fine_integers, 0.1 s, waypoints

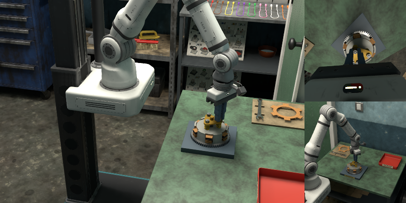R 492 -163 111, -1 0 -100, -59 -81 0, 12. Base. Camera 555 -1464 890, -20 85 -49, 97 24 1
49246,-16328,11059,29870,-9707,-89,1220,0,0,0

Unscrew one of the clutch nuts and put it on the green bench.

49255,-16325,11110,29964,-9514,-103,11,-58,0,-3
